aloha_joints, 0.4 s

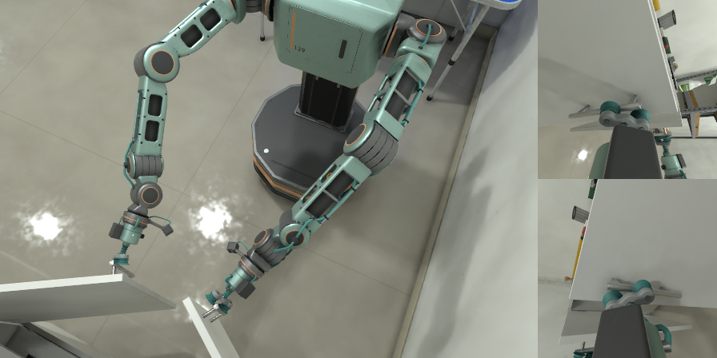R joints 93 19 43 53 -6 24 0, 879 -232 767, 97 9 -23, -12 -65 -75, 40. L joints 97 -1 29 51 -7 24 16, 860 42 776, 92 -32 -22, -5 -66 75, 40. Torso joints 474. Camera 910 203 1761, -37 -17 -91, -42 91 0
[1.699, -0.010, 0.503, 0.890, -0.119, 0.422, 0.283, 1.00, 1.630, 0.332, 0.750, 0.930, -0.105, 0.421, 0.005, 1.00, 0.474]

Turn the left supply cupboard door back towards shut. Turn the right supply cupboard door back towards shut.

[1.585, -0.115, 0.534, 0.594, -0.019, 0.310, 0.311, 1.00, 1.574, 0.234, 0.788, 0.747, -0.026, 0.380, 0.044, 1.00, 0.474]
